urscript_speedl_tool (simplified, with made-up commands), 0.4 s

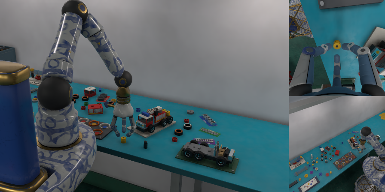R -76 707 1268, 0 100 0, 87 0 50, 32, tips 0 -24 147, 20 11 146, -21 12 146. Base. Camera 757, 1 39 92, 100 -2 0

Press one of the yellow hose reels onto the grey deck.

speedl(in_tool([0.002, 0.000, 0.020, 0.00, 0.00, 0.00]), a=5)
rq_move(198)
set_thumb([0.000, 0.000, 0.000])
set_index([0.000, 0.000, 0.000])
set_middle([0.000, 0.000, 0.000])
set_base([0.000, 0.000, 0.000])
